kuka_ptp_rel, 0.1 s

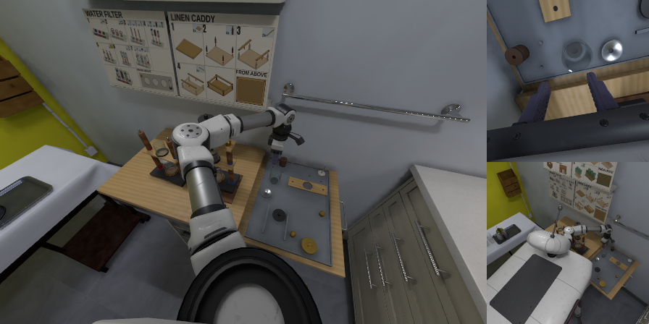R joints -32 96 98 87 83 83 50, 795 -109 128, -2 0 -100, -97 25 2, 56. Torso joints 681. Base. Head 4 47. Camera 250 6 672, 68 5 -73, 7 -100 0

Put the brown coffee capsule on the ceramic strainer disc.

PTP_REL {A1 4.49, A2 -1.64, A3 0.62, A4 -7.38, A5 0.31, A6 -0.19, A7 3.82}
